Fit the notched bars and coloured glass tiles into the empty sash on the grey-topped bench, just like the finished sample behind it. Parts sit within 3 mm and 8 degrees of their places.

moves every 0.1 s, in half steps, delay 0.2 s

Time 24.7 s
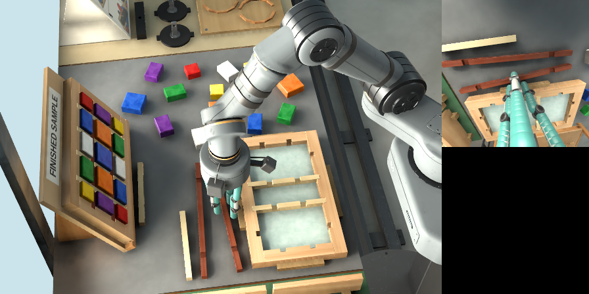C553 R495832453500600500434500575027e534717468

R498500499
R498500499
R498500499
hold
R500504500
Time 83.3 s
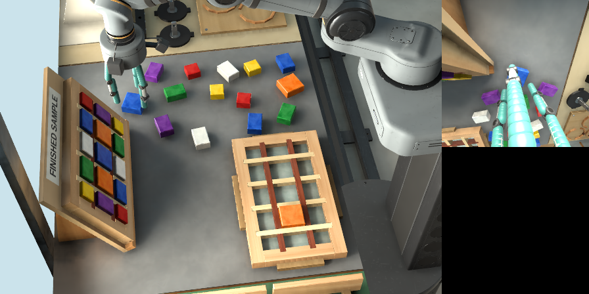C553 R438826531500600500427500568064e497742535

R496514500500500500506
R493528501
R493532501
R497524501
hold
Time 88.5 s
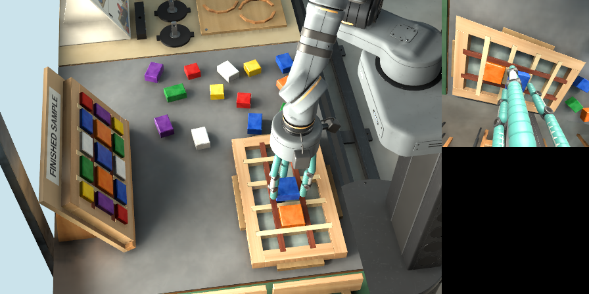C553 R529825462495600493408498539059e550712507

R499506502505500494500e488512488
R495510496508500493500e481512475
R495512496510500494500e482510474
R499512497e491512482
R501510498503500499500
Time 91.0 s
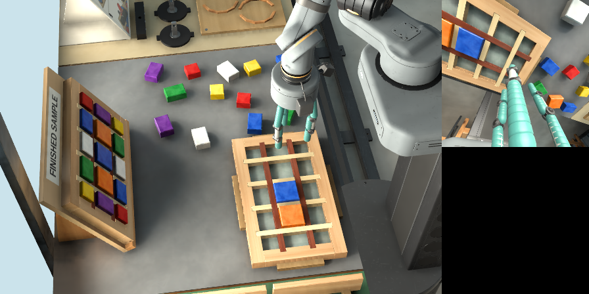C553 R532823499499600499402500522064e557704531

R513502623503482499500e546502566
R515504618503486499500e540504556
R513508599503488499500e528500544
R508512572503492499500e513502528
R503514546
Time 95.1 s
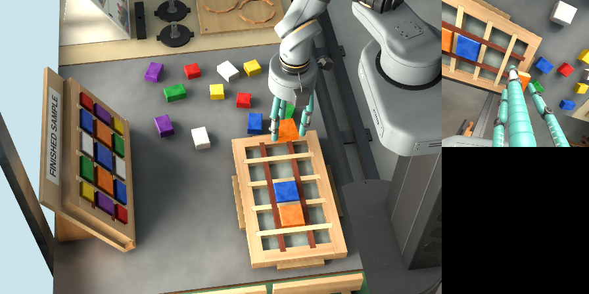C553 R529819495497600496405498531059e560707532

R495510460
R497510483
R498510495
hold
hold
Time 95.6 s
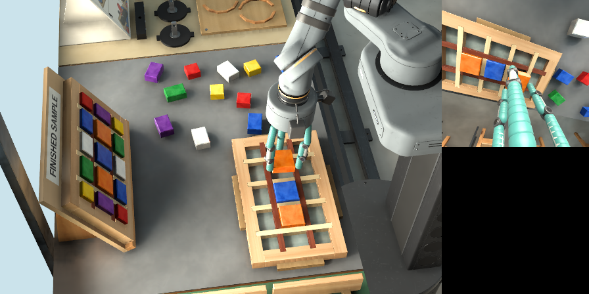C553 R527822478495600493408498539059e556711521

hold
R498506499
R498512499
R498514499
R499514502
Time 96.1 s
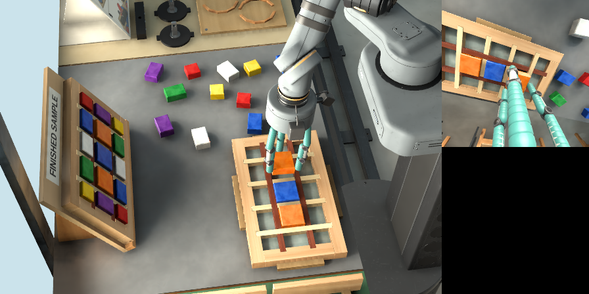C553 R527823478495600493408498539059e555711521

R503508504
R505504504
R501504503504500497500
R498508499508500493500
R497512496511500492500
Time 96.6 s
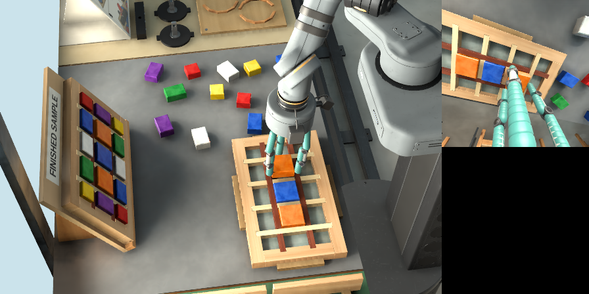C553 R527826478494600493408498539059e555713520

R497514496509500495500
R499512497
R500510500
hold
hold
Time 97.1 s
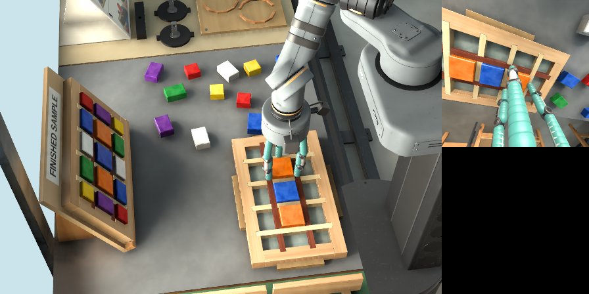C553 R527829477499600500408500539059e550716515

R500504500501500498510
R500504500501500498505
hold
hold
R500496500
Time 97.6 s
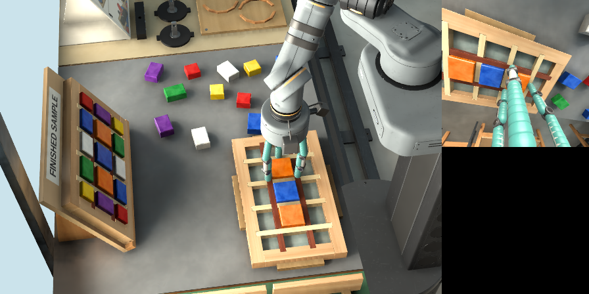C553 R527830477500600499408501539064e550716514

R498482504
R492470512
R477466544e508484544
R459474578500502500500
R447484603
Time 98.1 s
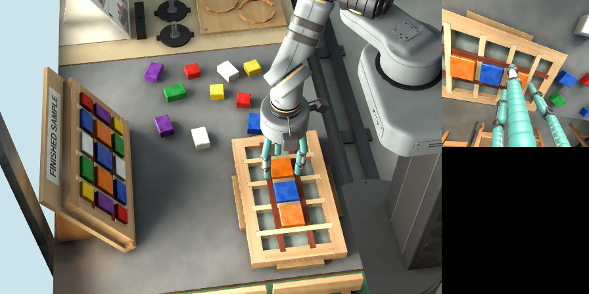C553 R526827478500600499408500539064e550714516

R440494613500502500500
R438498617502504501500
R437500619
R437500619503502499500
R438500617
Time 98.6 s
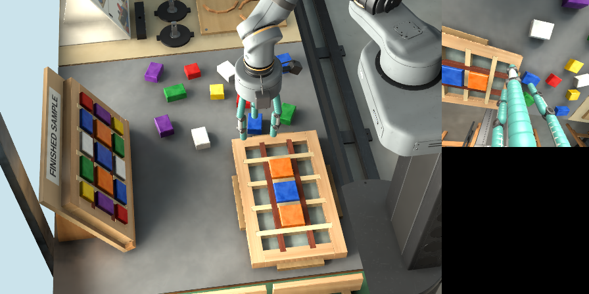C553 R512823505500600499409500541064e548711533

R437504614502502501500
R442506608502504501500e475522552
R454508589
R467512564
R479516534
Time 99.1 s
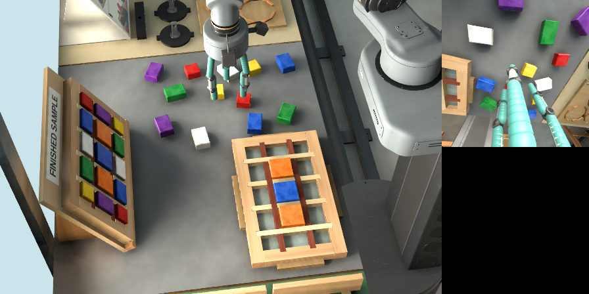C553 R495823535501600499410501543064e540714548

R490516513
R496508503
hold
hold
R498516499500502500487
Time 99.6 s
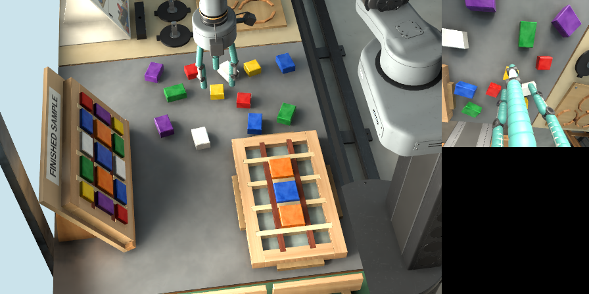C553 R490826545500600500410500543064e536717553

R496530500500504500500
R496530500
R497520501
R500510500
hold
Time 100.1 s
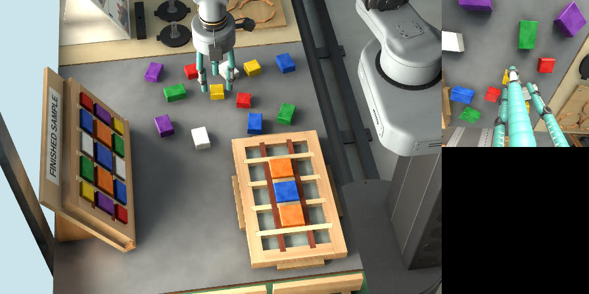C553 R489831545500600500411500545052e534720552

hold
hold
R500500500500500500483
hold
hold
hold
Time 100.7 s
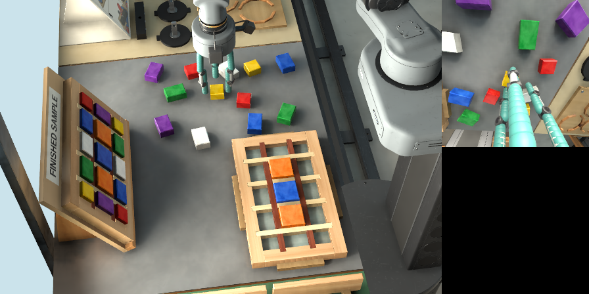C553 R489832545500600500411500545051e534721552

hold
hold
R500500500500500500493
R500500500500500500504
R500492500
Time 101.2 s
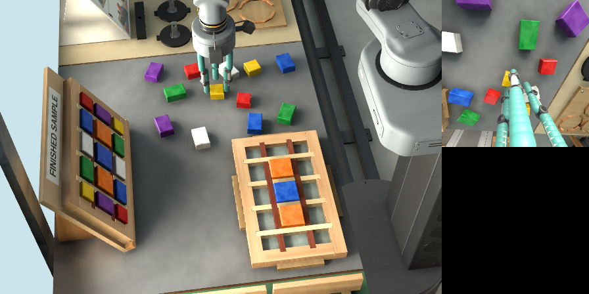C553 R489832545500600500411500545040e534721552

R500476500
R503458488
R509444467
R516448434499500502500
R523466405
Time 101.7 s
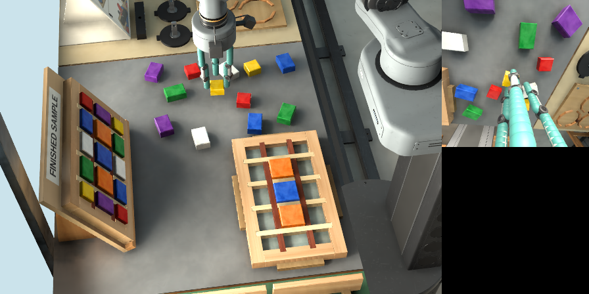C553 R490826543500600500411500545040e536718552

R529484388497498501500
R530494381
R530498381495498502500
R530498381e512504446
R530500381496498503500
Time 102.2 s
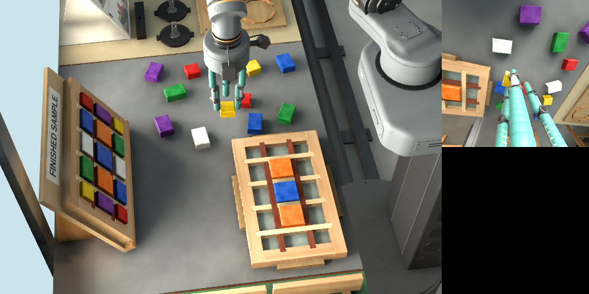C553 R497819516498600499410499544040e541712540

R530500381496496505500
R528500380494496504500
R530500381495498502500
R530500381495498502500
R530500381494498504500
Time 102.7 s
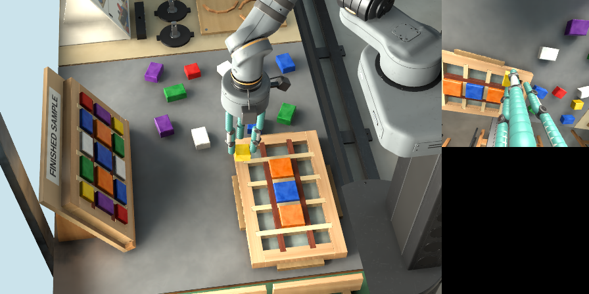C553 R505819484495600495409498542040e544713524

R530500381494498504500e505522434
R530500381496496503500e506526432
R529502388496498503500
R525506395496498503500
R520508416
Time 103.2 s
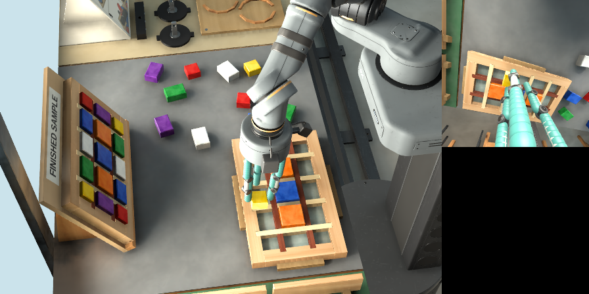C553 R514819452493600492408497540040e544718506

R513512444
R507512470
R503510488497500501500
R500508496
R500504500
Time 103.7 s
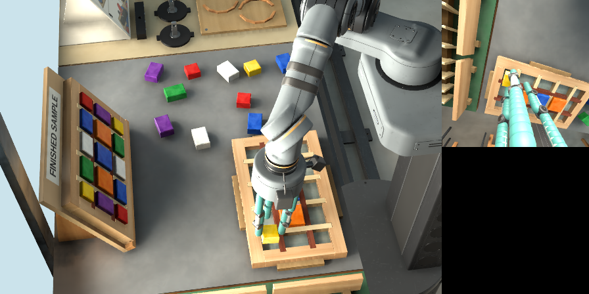C553 R518822436492599491408496540040e544724492

hold
hold
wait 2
R499500502
hold
hold
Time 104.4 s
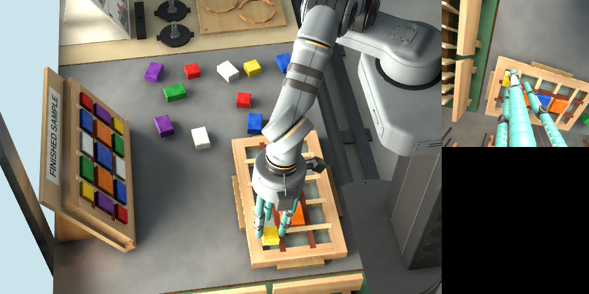C553 R518823435492599491408496540040e544724492

hold
R503506499496502500500
R504512497494504499500
R504514497
R501512498
R504508502
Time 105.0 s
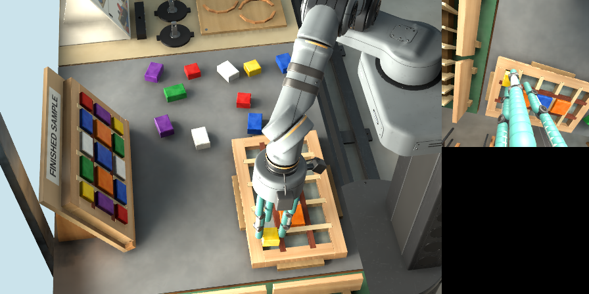C553 R519824435492599489409498541040e544725492

R505504504
R501504503506500496500
R498506499513500491500
R496512494515500487500
R496514494511500490500
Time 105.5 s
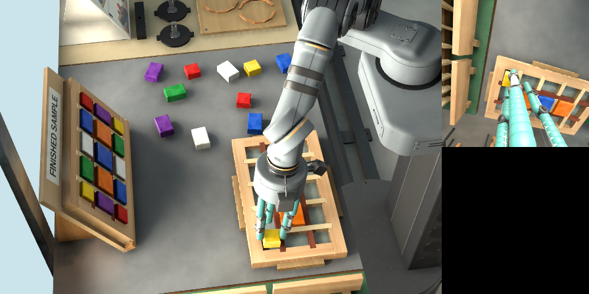C553 R519826436493599490409498541040e544726492

R499510497
R500508500
R500506500
hold
hold
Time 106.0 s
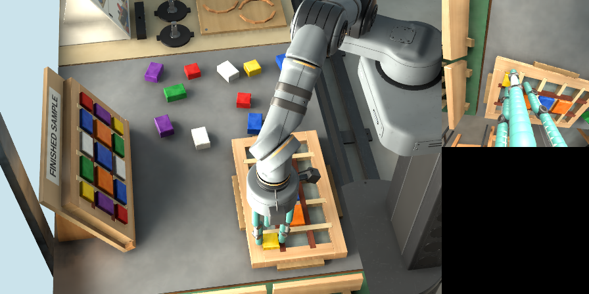C553 R518829435500600498409501541040e539729485

R500500500500500500510
R500500500500500500505
hold
hold
R500498500
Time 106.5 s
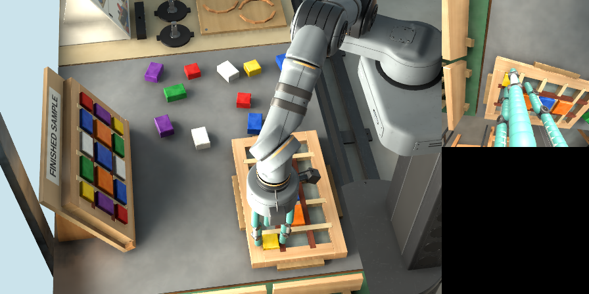C553 R518830435500600498409501541048e539729485

R499486502
R495472511
R486468540
R476472575500498500500
R467482602500496500500
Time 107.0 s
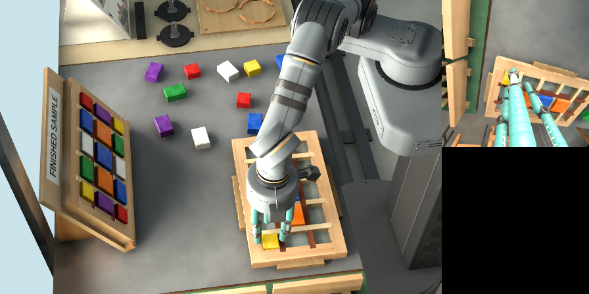C553 R518827436500600498409501541045e540728486

R462492613503496499500e496480578
R461498614503494499500
R461500616503494499500
R460500618501494498500
R460500618501494498500
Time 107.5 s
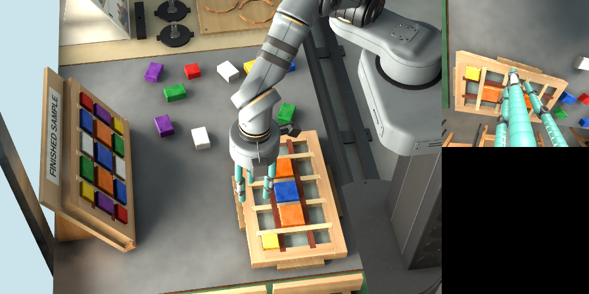C553 R509823461499600498408500538045e539721505

R461500616503492499500
R461500614502492501500
R461500614502492501500
R461500619503494499500e492502565
R460500618503494499500
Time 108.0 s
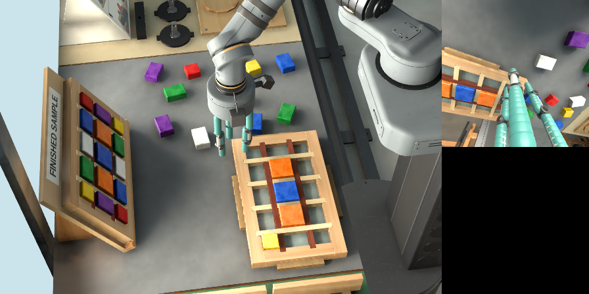C553 R499823489500600498405501532045e537716524

R461500616502492501500
R460498614502492501500
R461500616502494501500
R460502618502494501500
R461502616502494501500
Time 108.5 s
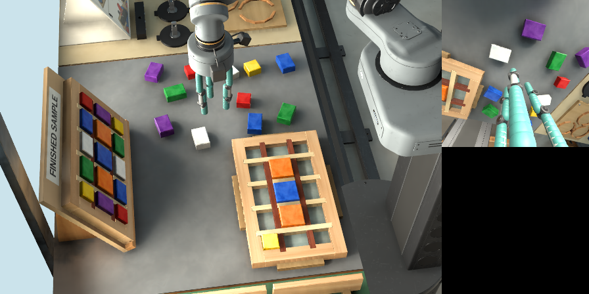C553 R487823524500600499403500525045e533717541

R462502613502496501500
R464504605502496501500
R472510582
R481512555502498501500e486526529
R488514530e492520516
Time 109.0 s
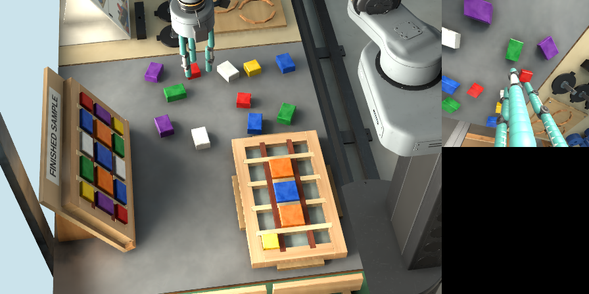C553 R476823554500600499402500520045e528721557

R496512514
R498508504
hold
hold
hold
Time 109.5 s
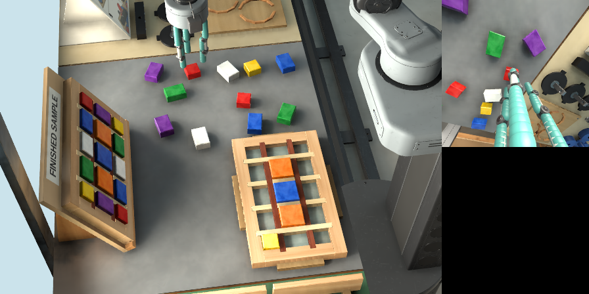C553 R473826563500600500402500519045e525725561

R496514498500498500506
R493530497500496500500
R494530499
R498522499
R500510500
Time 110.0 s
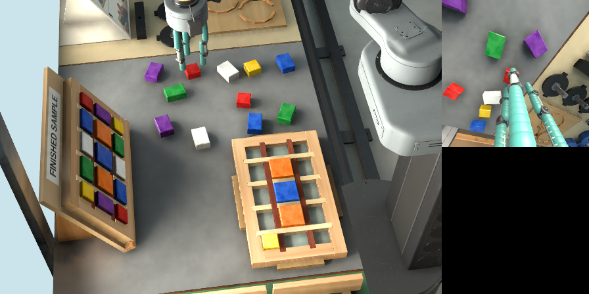C553 R472829562500600500402500518049e524726561

hold
hold
R500500500500500500483
hold
hold
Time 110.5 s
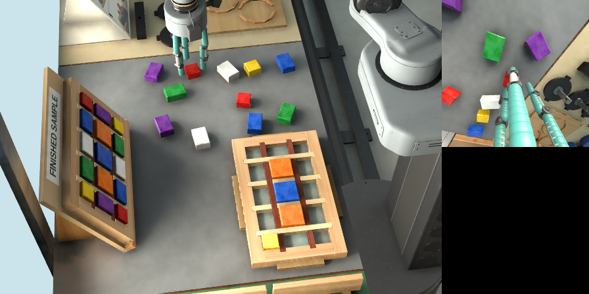C553 R472832562500600500402500517051e523728561

hold
hold
hold
R500492500500500500493
R500476500500500500504
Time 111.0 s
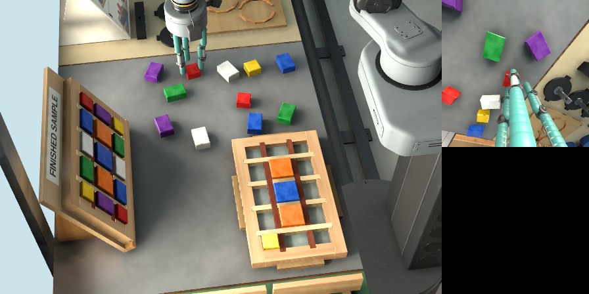C553 R472832562500600500402500517040e523728561

R508456488
R521442466500502500500
R538446434498506499500
R552466409496508500500
R559484395495510502500
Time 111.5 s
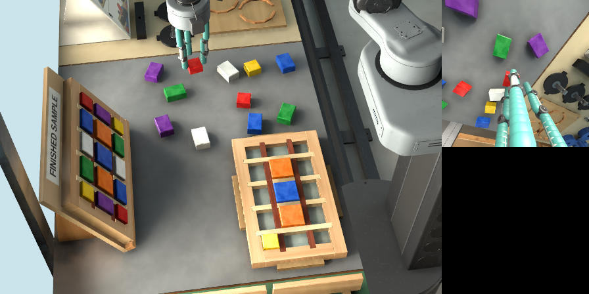C553 R475822558499600500402499519040e527722559

R563494390495512502500
R564498389493512501500
R564500389492512503500e543488461
R564500389492512503500
R564500389492512503500
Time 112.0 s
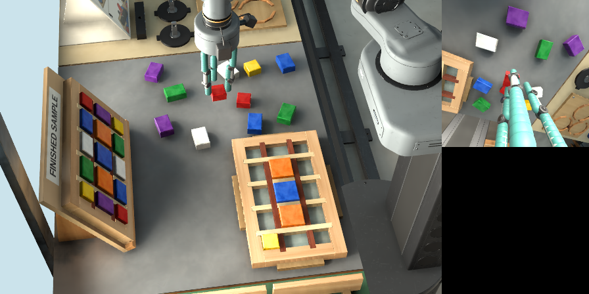C553 R491819529496600496404497529040e540713548

R559502393493510501500
R554506400495510502500
R547508418496508500500
R534510443
R517512468
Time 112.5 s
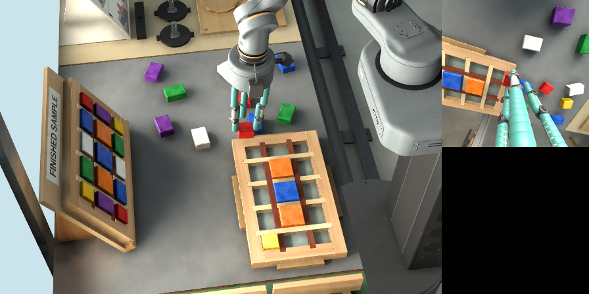C553 R508820501492599492408496539040e550710536

R507514486497500501500
R502510496
hold
hold
hold
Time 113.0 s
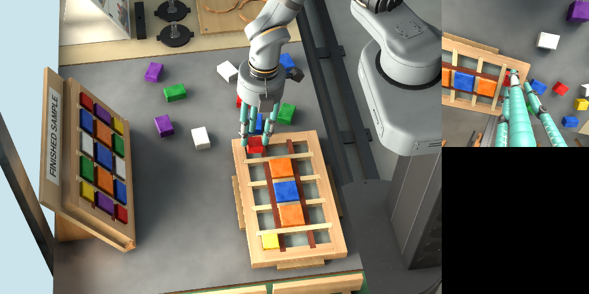C553 R511823495492599490408496540040e551711531

R497506496
R496514494500502500500
R497516496
R498514499
R503508504
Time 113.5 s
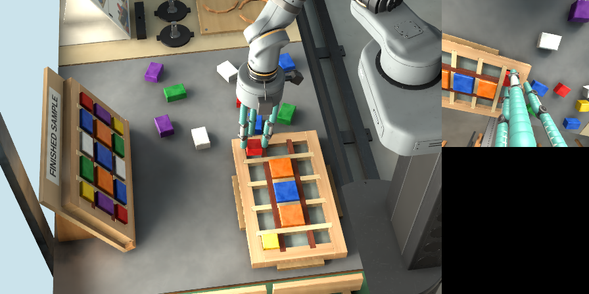C553 R511825494492599490409497540040e550711531

R505504504
R502504501505500494500
R496506498511500490500
R494510495514500489500
R495512496512500493500
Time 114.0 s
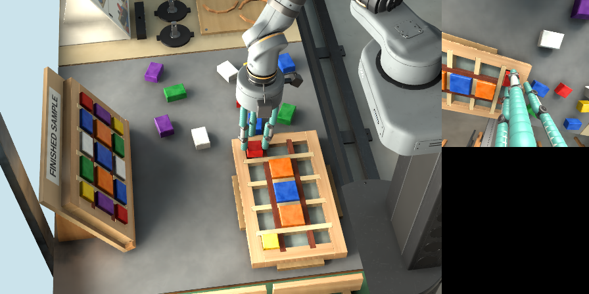C553 R511827495495600493409498540040e548713529

R499510497506500496500
R500510500
R500506500
hold
hold
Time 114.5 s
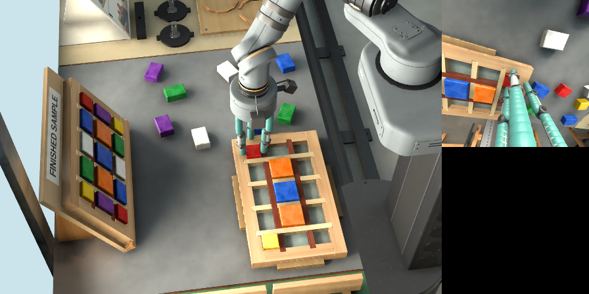C553 R510830494500600500408500540040e543716524

R500500500500500500510
R500502500500500500505
hold
R500500500
R499490502
R500476504
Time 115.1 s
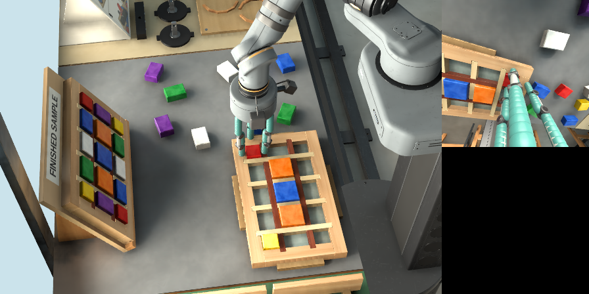C553 R510830494500600500408500540045e542716524

R499468526500502500500
R495470562500508500500
R490478595500514500500e519486562
R489490617501518498500e519494568
R488498623501520498500e512496568
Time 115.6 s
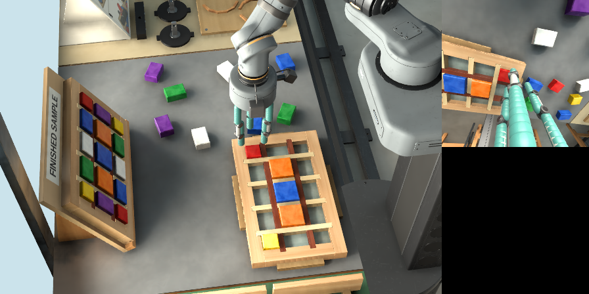C553 R510824500499600500409500542045e545712529

R490502619500522500500
R492508602502518501500
R493510576502510501500
R497514549503506499500
R496514522
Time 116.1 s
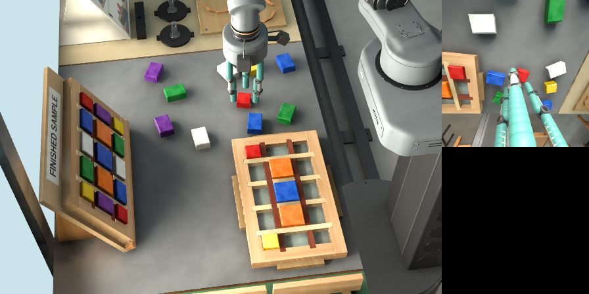C553 R507823531500600499418500558045e549711547

R497512507
hold
hold
hold
hold
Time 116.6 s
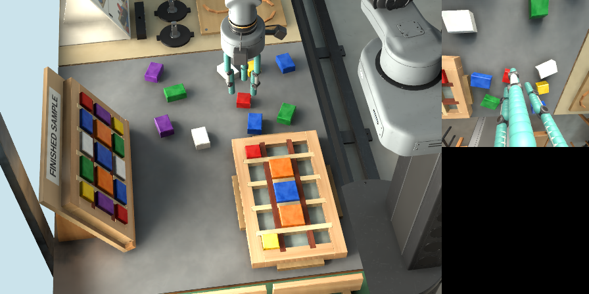C553 R506827538500600500420500560045e547712549

hold
R504514497500500500506
R507528494
R504530495
R501522498
R500510500
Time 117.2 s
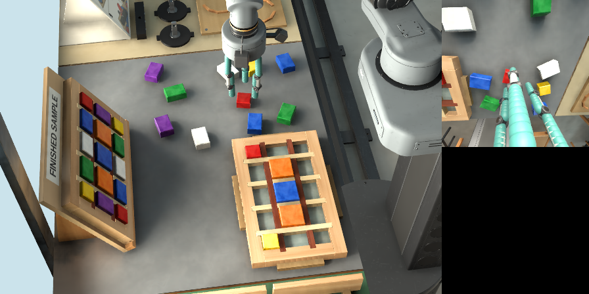C553 R506829537500600500420500560051e546713549

hold
hold
R500500500500502500483
hold
hold
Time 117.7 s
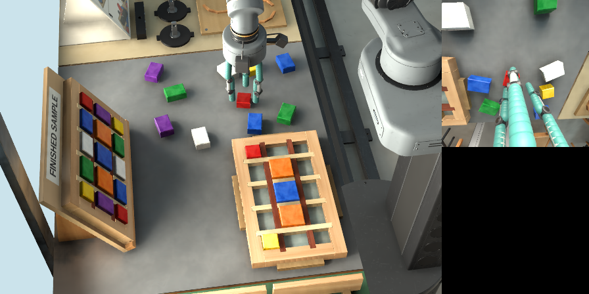C553 R507832537500600500420500560051e544715548

hold
hold
hold
R500492500500500500493
R500476500500500500504
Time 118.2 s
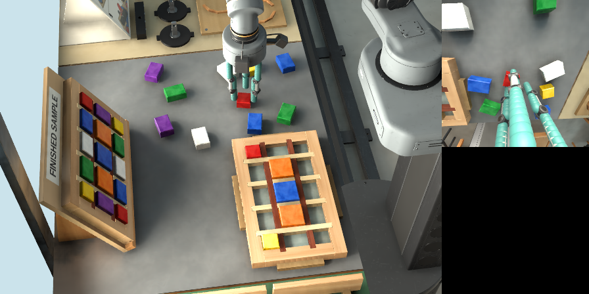C553 R507832537500600500420500560040e544715548

R506456487500498500500
R513442462
R526448431499496502500
R537468403499494502500
R543484385497494501500
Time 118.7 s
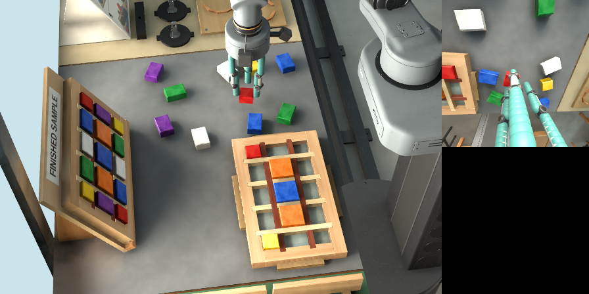C553 R509822532499600500420499560040e549710548

R546494380496492503500
R546500380495490502500e517502450
R547502381495490502500e514510447
R546500380495490502500
R544500379494490504500
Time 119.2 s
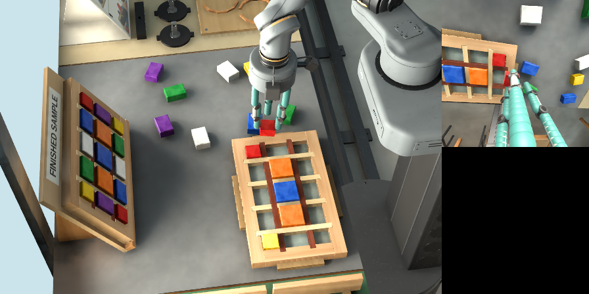C553 R521819501497600498416498553040e556707535

R544500379494490504500
R546500380494490504500
R546500380494490504500
R546500380495490502500
R544502384495492502500e508530431
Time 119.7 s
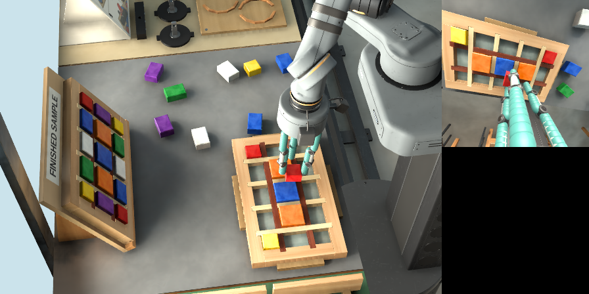C553 R534819469494600494411497546040e558710519

R541506391495494502500
R535508412495494502500
R522512440
R509514467
R504512486
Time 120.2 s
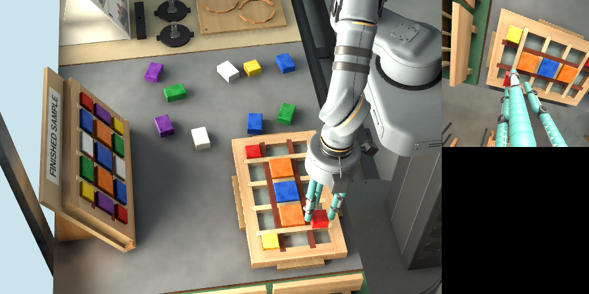C553 R545821442493599491408497540040e560717500

R502508496
hold
hold
hold
R500508500491500500500
R500514500483500499500e503490526
